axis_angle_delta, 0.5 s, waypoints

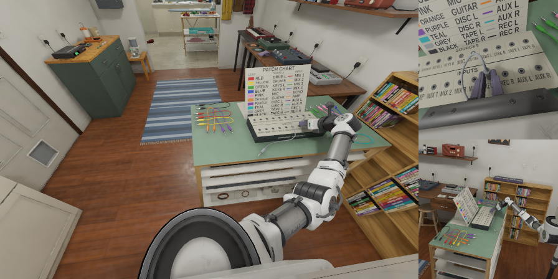R 755 -590 847, 76 2 -65, 2 -100 0, 13. Base. Camera 246 -8 1358, 66 -8 -75, -12 -99 0

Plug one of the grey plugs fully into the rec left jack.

position: 0.0 0.0 -1.7; rotation: 0.17 0.97 -0.14 1.0; gripper: 0.0
